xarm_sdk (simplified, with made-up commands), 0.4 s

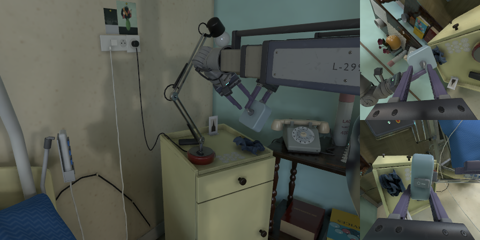R 515 -237 1005, 30 42 -86, 39 77 51, 40. L 496 -135 1054, -19 -73 -65, 64 41 -65, 38. Camera 82 632 1243, 66 -69 -28, -73 -69 -2
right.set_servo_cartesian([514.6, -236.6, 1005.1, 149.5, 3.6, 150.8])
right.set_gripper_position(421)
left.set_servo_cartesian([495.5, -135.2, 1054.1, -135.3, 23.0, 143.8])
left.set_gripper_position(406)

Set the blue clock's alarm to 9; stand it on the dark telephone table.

right.set_servo_cartesian([515.0, -312.7, 992.9, 158.3, -11.5, 122.9])
right.set_gripper_position(318)
left.set_servo_cartesian([468.5, -161.3, 1068.2, -135.1, 33.4, 132.6])
